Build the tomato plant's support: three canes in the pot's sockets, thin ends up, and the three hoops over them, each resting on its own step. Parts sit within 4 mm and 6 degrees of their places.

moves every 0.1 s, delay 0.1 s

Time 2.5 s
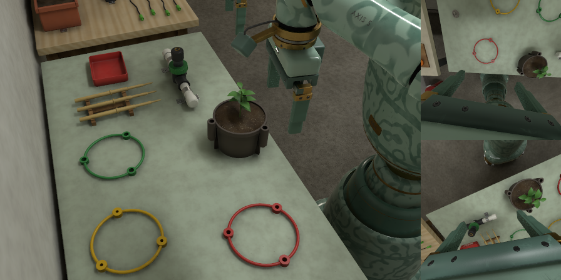C546 R516629483500600499519499402110e552581545 L533611381499600500482500598110e582570330

hold
R501500500 B501500500
B503498500
B507496500
L500499501 B510495500
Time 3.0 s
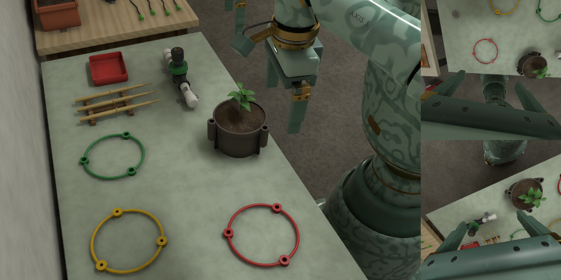C546 R516628483500600500519500402110e552581545 L532612381499600500482500598110e581570330

B513494500
R500499500 B516493500
R500499500 B519491500
L500500500 B520490500
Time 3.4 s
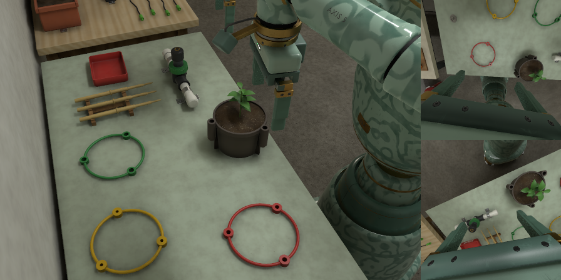C546 R509628485500600499519500402110e546581547 L525611383499600500482500598110e575570332

B521490500
B523490500
B524489500
B523489500
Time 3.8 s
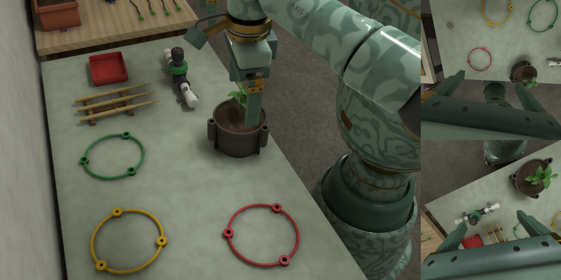C546 R497628488500600500519500402110e532581550 L513611386499600500482500598110e562570335

B522489500
B522489500
B521490500
B518491500
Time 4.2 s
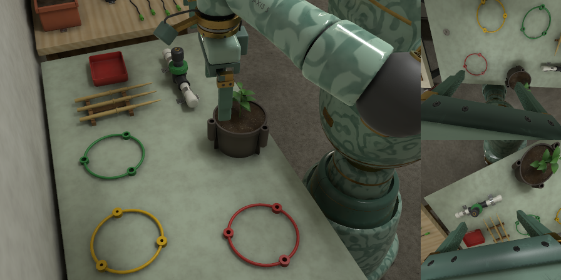C546 R487628490500600499519499402110e524581553 L504611389499600500482500598110e554570337

B516492500
B514494500
B511495500
B507496500
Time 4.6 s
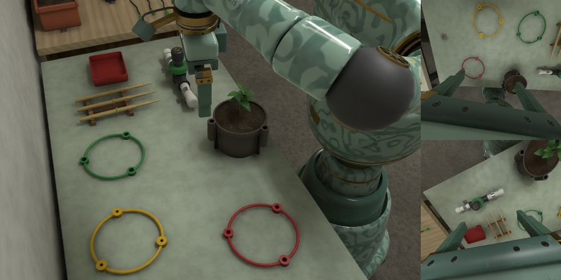C546 R480629492500600499519499402110e517581555 L496611391500600500482500598110e546570339

B504498500
hold
hold
hold
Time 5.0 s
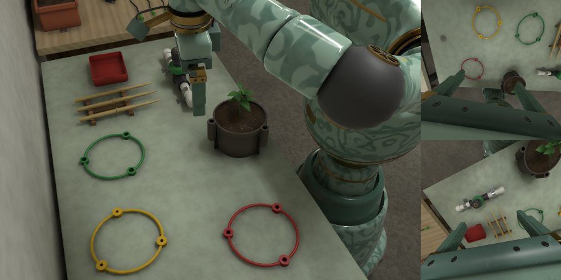C546 R478628493500600499519499402110e514581555 L495611391499600500482500598110e544570340

hold
R497504498500507498460 L504507493500504500460
R493510496500515496460 L509517484500509500460
R490514493500522494460 L512526476500514500460
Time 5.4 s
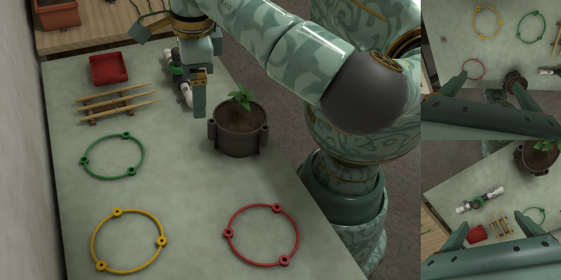C546 R477630492502600499511499401084e514581555 L496614389499600500486500599084e545571339

R487517491500527492460 L514531471500517500460
R486519490499529492462 L516532469500518499465
R486519490498529492500 L517533468500519499500
R486518490497529492500 L516534469500519500500
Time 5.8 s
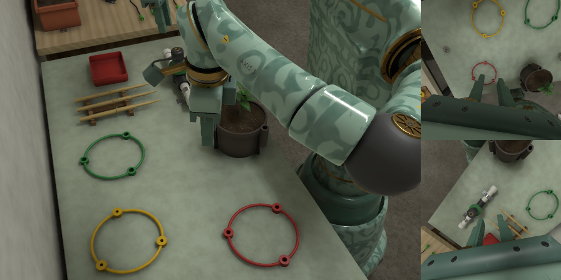C546 R470639488515599494464500407028e507588548 L503630374500600500516500599028e554587325

R486518490496528493500 L516534469500518500500
R485519489494528493500 L515532470500517500500
R484519489493529494500 L514528473500516500500
R484518490494529495500 L511521480500512500500
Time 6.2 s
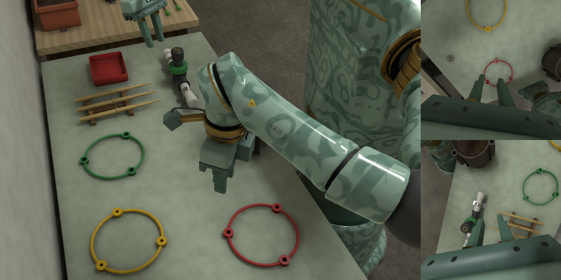C546 R464646483521596480432500427028e504594545 L509643362499600501539500592028e563596318

R483518490494529496500 L507514487500508500500
R483518489493529497500 L504508493499505500500
R482518489493530498500 L503504496
R481518490493530499500 L502502498500501500500
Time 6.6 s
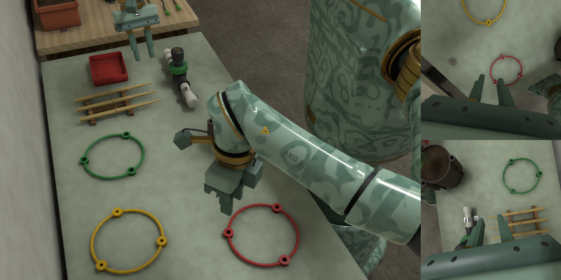C546 R457655478515592463407501464028e504604545 L511649357500600500549500587028e570601316

R481518490492530500500 L501500499
R481517491492529501500
R480517491493529502500
R480517491493530503500
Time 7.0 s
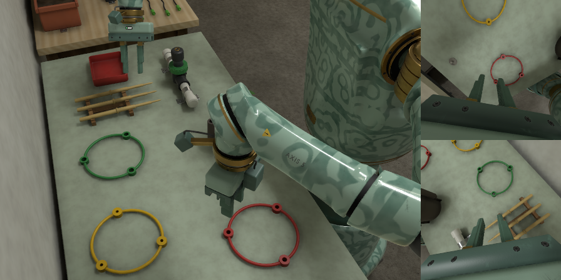C546 R448663474496587450400501510028e506613547 L512649356500600500550500587028e571601315

R480517492493530503500
R480517492493529504500
R480517492494529505500
R480517493494530506500
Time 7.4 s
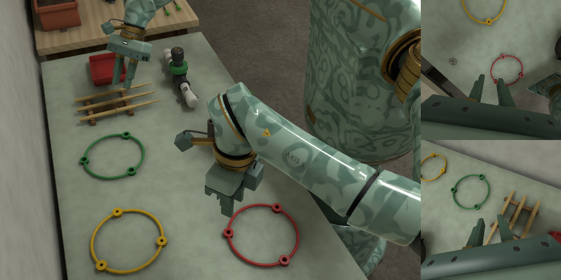C546 R438671471470581450415501553028e508621547 L512649357500600500550500587028e571601315

R480518493495529507500
R480518494496529507500
R482517495496527507500
R486515496497521506500
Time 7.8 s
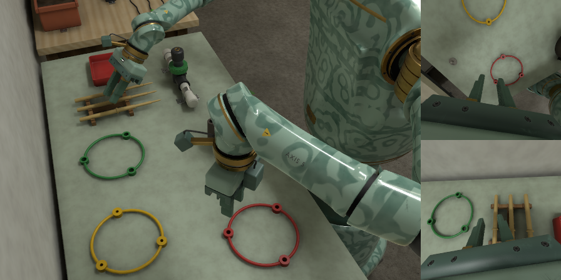C546 R429681468441573466451501587028e508632540 L512649356500600500550500587028e571601315

R491511498499513504500
R496508499500506503500
R500506500
R501503500
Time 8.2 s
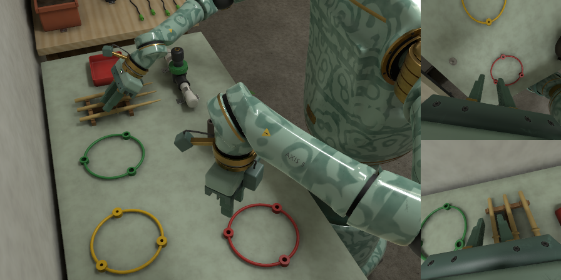C546 R426686467435570473462500592028e509636537 L512649357500600500550500587028e571601315

R500500500
hold
hold
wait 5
R500506501500501499500
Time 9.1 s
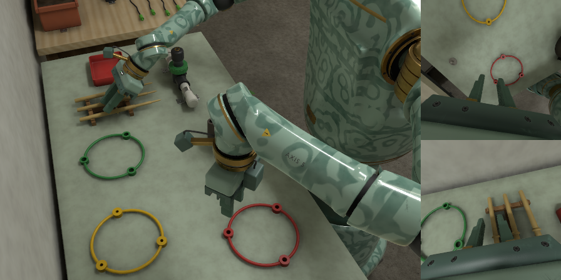C546 R426686467434570473462500592028e509636536 L512649357500600500550500587028e571601315

R499514502
R499515501
R500511500
R501506500
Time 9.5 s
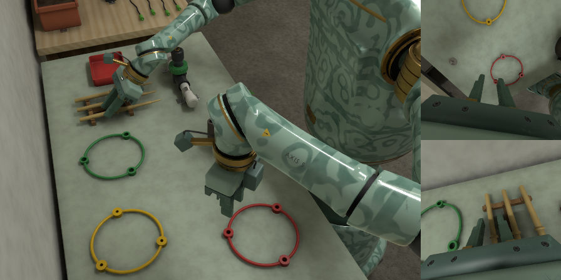C546 R425691468435571473462500593028e509638535 L512649357500600500550500587028e571601315

R501504500
R500502500
hold
hold
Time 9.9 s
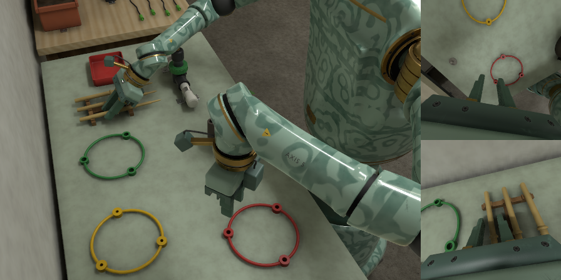C546 R425693468435571473462500593028e509640534 L512649357500600500550500587028e571601315

R501499500501501500472
hold
R501500500500500500500
hold
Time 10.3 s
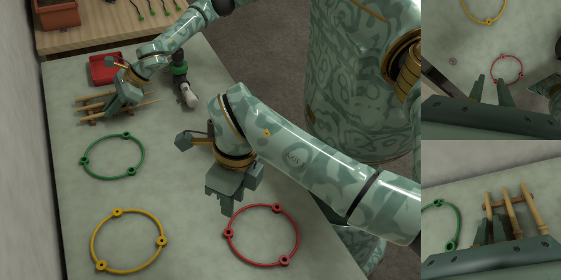C546 R426693467435571474463500593011e509639534 L512649356500600500550500587028e571601315

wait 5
R500501501
hold
hold
R501490500
R504479499501500499500
R517473493502499494500
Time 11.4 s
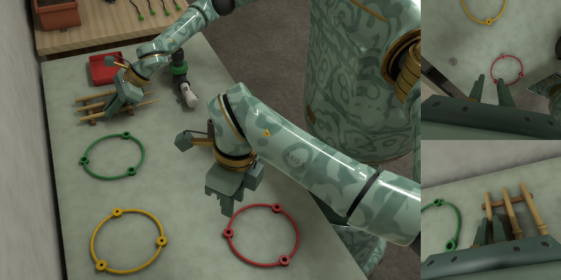C546 R426692468435571474463500593011e509639535 L512649357500600500550500587028e571601315

R531473487504498490500
R540474484506497487500
R544474481506497485500
R545474481506497485500
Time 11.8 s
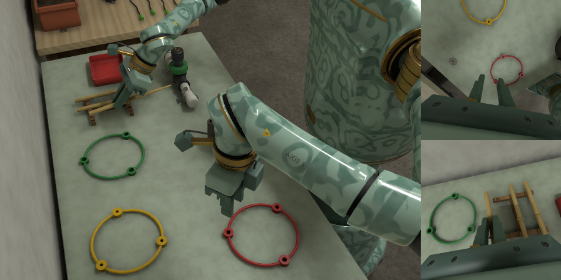C546 R440679462447582477460500592011e505628536 L512649357500600500550500587028e571601315

R546473481507497485500
R547473481507497484500
R547474481508496484500
R547474480508496485500
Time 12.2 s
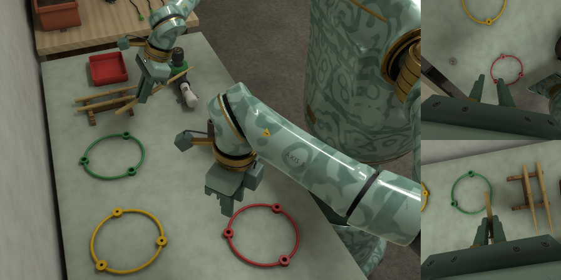C546 R458669455465592483456500590011e501620532 L512649357500600500550500587028e571601315

R547474480508497485500
R547473480508497485500
R547473480508496485500
R548474480508496485500
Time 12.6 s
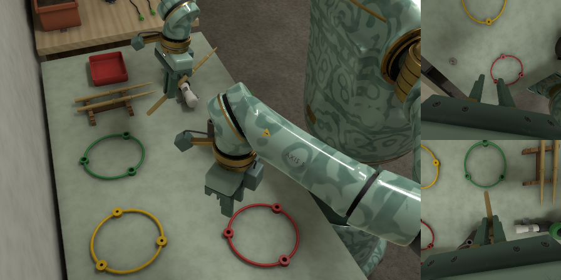C546 R481656445490599495451499587011e496607518 L512649357500600500550500587028e571601315

R548475480509496485500
R548475479509495485500
R548476479509495484500
R549478480511494484500
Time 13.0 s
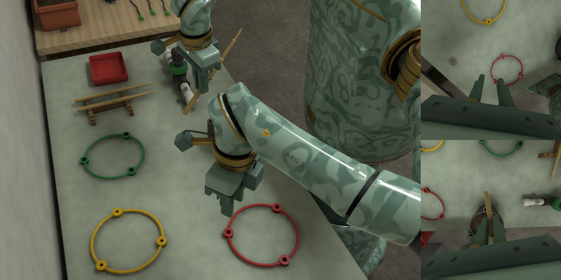C546 R499646438509599507445499584011e495601505 L512649357500600500550500587028e571601315

R550480481512493483500
R550486485514491482500
R549494491516489480500
R541507500517489481500
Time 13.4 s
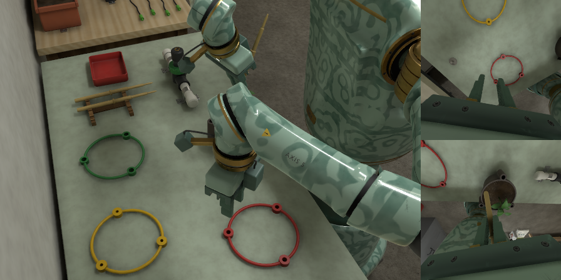C546 R521638430532591528436499577011e498595486 L512649356500600500550500587028e571601315

R530518507516489483500
R518521508511492489500
R508520505505496495500
R502515503
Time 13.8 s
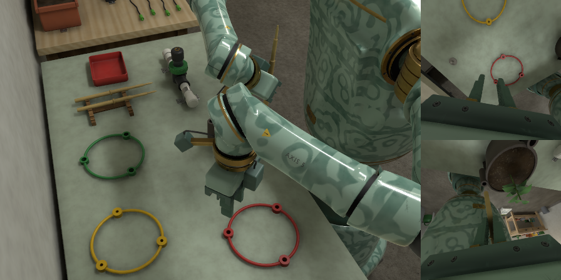C546 R535644431545572553424500565011e503599474 L512649356500600500550500587028e571601315

R500509501500500500500
hold
hold
hold
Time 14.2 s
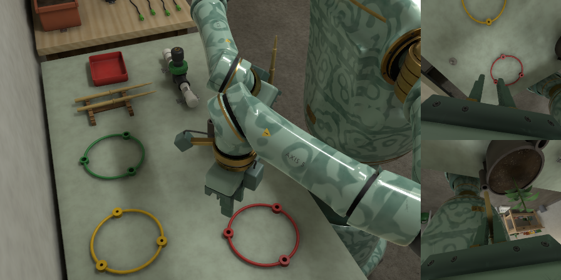C546 R535649432546570554424500564011e503602473 L512649356500600500550500587028e571601315

hold
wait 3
R502504501
R503508502
R502509502
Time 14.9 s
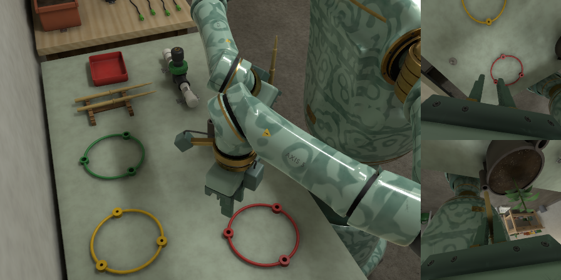C546 R536650432546570554424500565011e503602473 L512649356500600500550500587028e571601315

R501508501e500510502
R501508500
R500507500499500501500
R500504501
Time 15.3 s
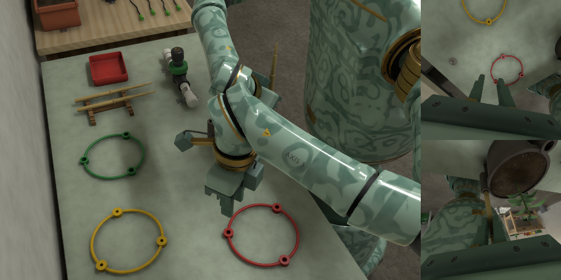C546 R536654432546570554424500565011e503607474 L512649356500600500550500587028e571601315

R500501501500500500500
hold
hold
R501508500
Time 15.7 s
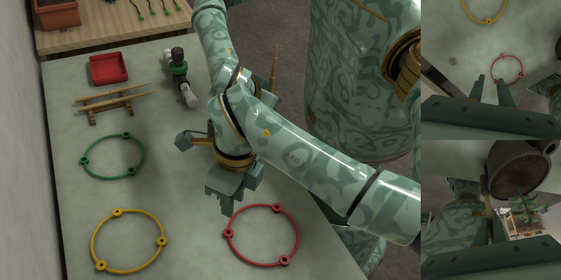C546 R536655432546571554424500565011e503607474 L512649356500600500550500587028e571601315

R501516500
R500519500
R500519501
R501515501
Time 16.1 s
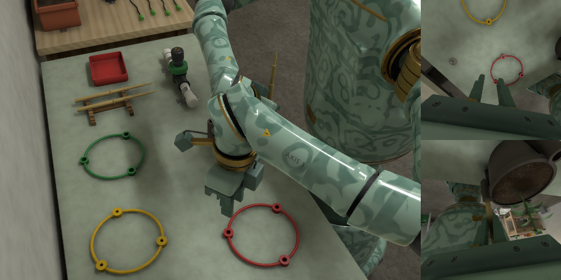C546 R536661432546571554424500565011e504610473 L512649356500600500550500587028e571601315

R501511501
R501508500
R500506500500500501517
hold
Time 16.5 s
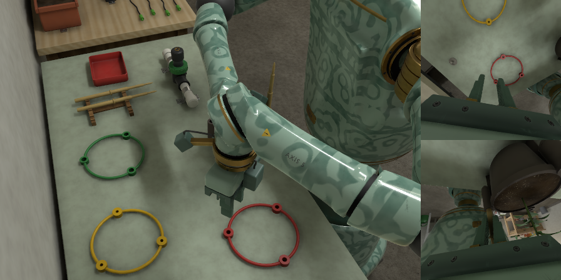C546 R536666432546570554424500565011e504614473 L512649356500600500550500587028e571601315

hold
R501499501499500500500
hold
hold
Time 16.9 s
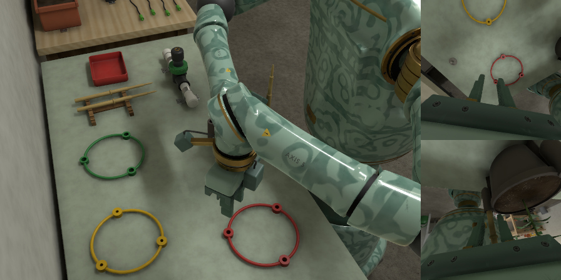C546 R536667432546571554424500565028e504614473 L512649356500600500550500587028e571601315

R500500500
hold
hold
hold
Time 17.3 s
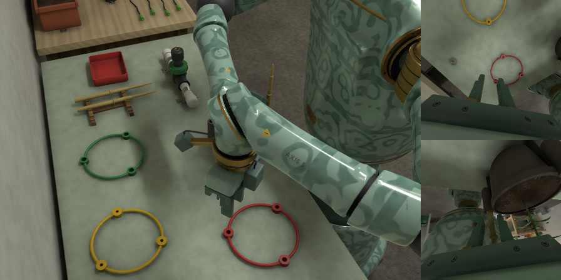C546 R536667432546571554424500565028e504614473 L512649356500600500550500587028e571601315

hold
R495491494
R489482487
R482476482500500501500
R476473481498501502500
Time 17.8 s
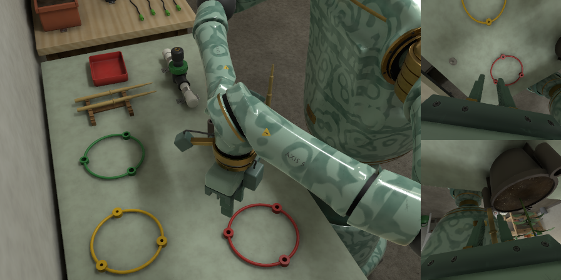C546 R533663430546571554424500565028e505610471 L512649357500600500550500587028e571601315

R465476485495503504500
R455482491492506507500
R449492500490508510500
R447500509488508512500e484498531
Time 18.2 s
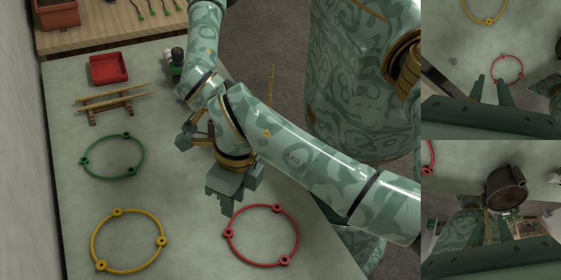C546 R518653423544577546427500568028e507598467 L512649356500600500550500587028e571601315

R448506516488509513500e481506539
R450511521488509514500
R453514525489508515500
R455515528489508515500
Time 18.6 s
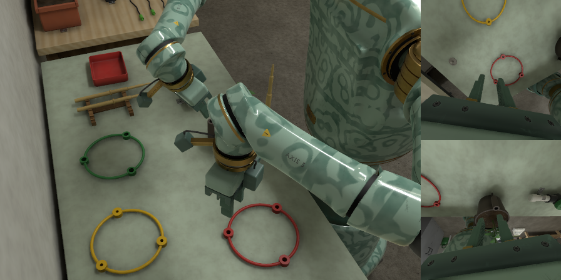C546 R495655429532591526437501578028e499599483 L512649356500600500550500587028e571601315

R457516529490507515500
R457517530490505515500
R457517530490505516500
R457516531491505516500
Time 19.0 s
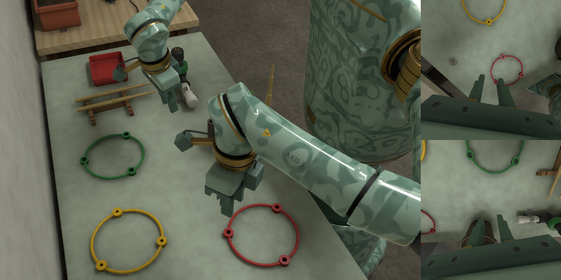C546 R475662441512599507446500584028e495605504 L512649356500600500550500587028e571601315

R457516530491504515500
R457517530491504516500
R457517531492504516500
R457517531492504516500
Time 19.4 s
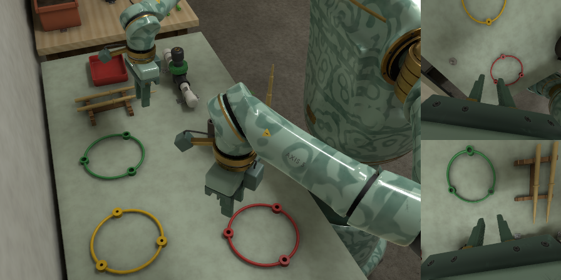C546 R455670454488599493452500588028e497612521 L512649356500600500550500587028e571601315

R457517530492504517500
R457517530493504517500
R458517530493504516500
R462516528493504515500
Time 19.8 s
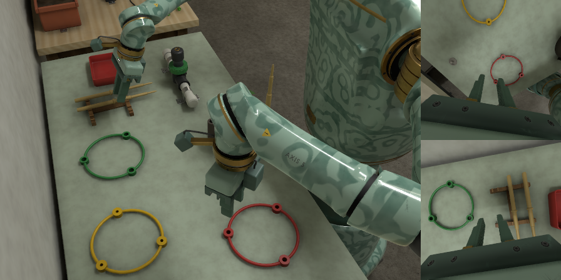C546 R435678468464592483458500591028e501620533 L512649357500600500550500587028e571601315

R471515522495503512500
R482512513497502508500
R492509505
R498507501
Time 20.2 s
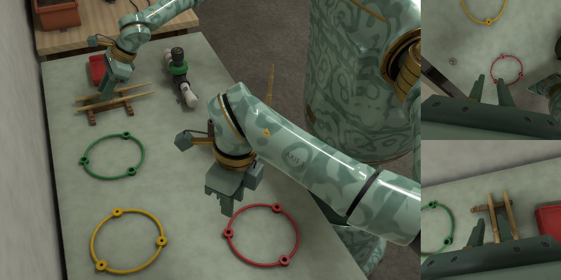C546 R422684478448582478462500592028e505627537 L512649357500600500550500587028e571601315

R500504500
hold
hold
hold
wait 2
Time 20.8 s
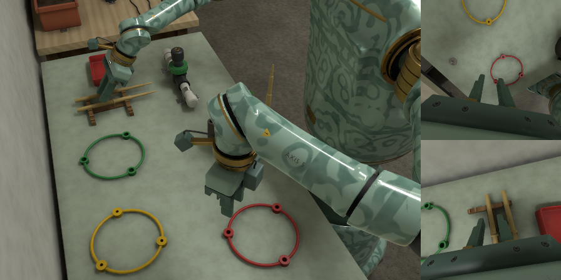C546 R421686478447582478462500593028e505628536 L512649357500600500550500587028e571601315

R501508499
R501515498
R500515499
R501512500
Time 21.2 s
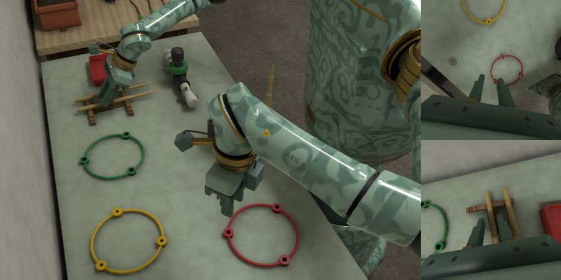C546 R421691477447582478462500593028e505630535 L512649357500600500550500587028e571601315

R501508500
R501504500
hold
hold
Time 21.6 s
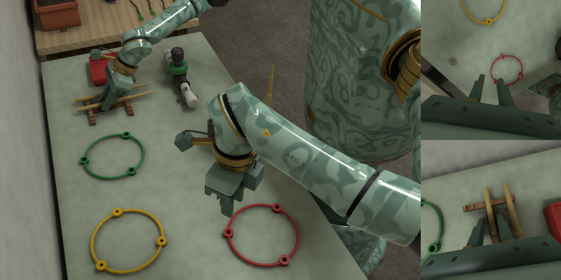C546 R422694477447582478462500593028e505632534 L512649357500600500550500587028e571601315

R500499500500500501472
hold
R500500500500500500500
hold
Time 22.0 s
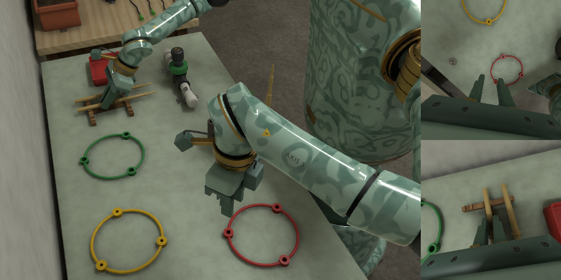C546 R421694477446582478462500593011e506632534 L512649357500600500550500587028e571601315

hold
hold
R501489500
R504477499501501498500
R514470494503502493500
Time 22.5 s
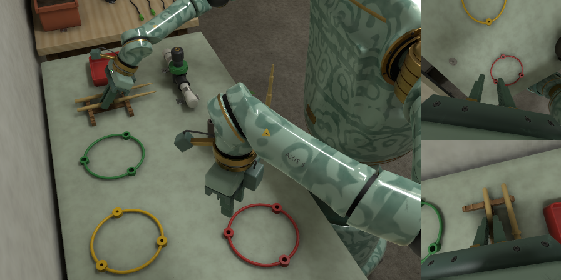C546 R422692477446582478462500593011e505632534 L512649356500600500550500587028e571601315

R526469489505504487500
R534468486506506482500
R537466483506506480500
R539466482506506479500
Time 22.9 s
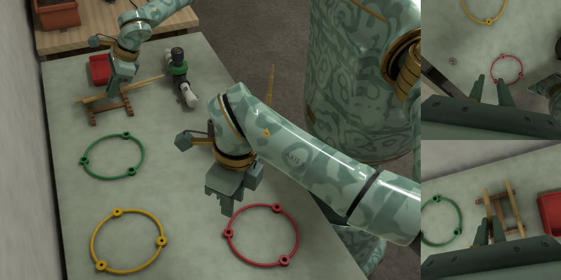C546 R431679473460591486468500595011e502621534 L512649357500600500550500587028e571601315

R540467482506507479500
R541467482506507479500
R541466481505507478500
R542466480504507478500
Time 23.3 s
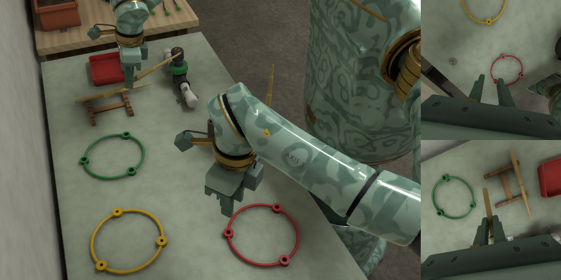C546 R451663465493600498478500598011e496606523 L512649357500600500550500587028e571601315

R542467480504507478500
R543467480503508477500
R544467479502509476500
R545470477502510476500
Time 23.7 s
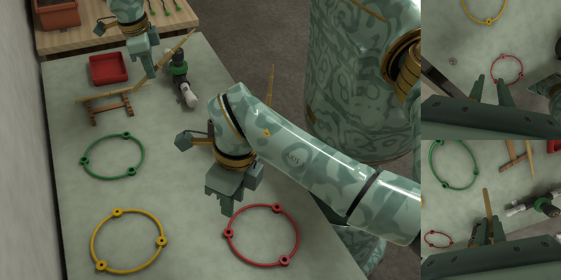C546 R467650457522598502488500599011e495599516 L512649356500600500550500587028e571601315

R547474476501510475500
R548482475499511473500
R547493474498511473500e500532491
R544507476498510474500
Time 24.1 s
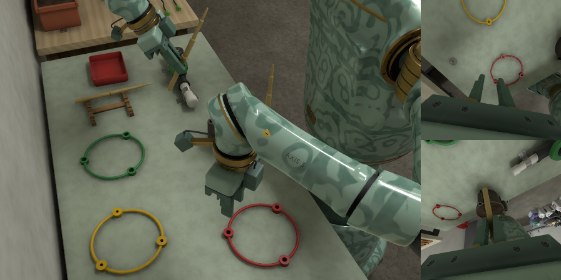C546 R490639445560580496506500600011e495604508 L512649356500600500550500587028e571601315

R537518479497509476500
R525520486497507484500
R513518493499504492500
R505513498
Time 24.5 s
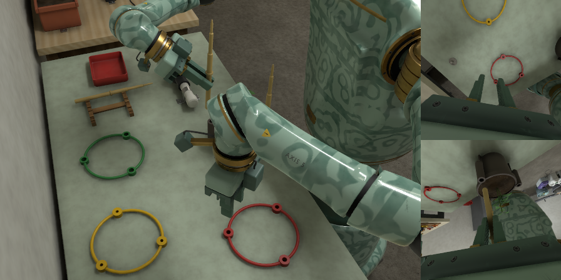C546 R503646438580559486517500599011e497620507 L512649356500600500550500587028e571601315

R501508500500500499500
R500503500
hold
hold
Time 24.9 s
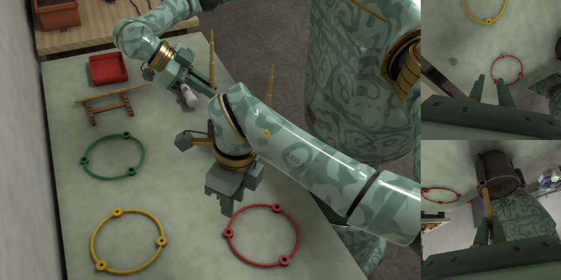C546 R504649437581557486517500598011e497621507 L512649356500600500550500587028e571601315

hold
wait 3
R500505499499500500500
R500511499
R500513499
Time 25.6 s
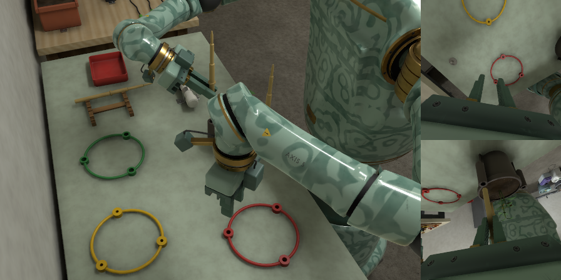C546 R504650437581557485517501598011e498622507 L512649356500600500550500587028e571601315

R500511500
R501506500
hold
hold
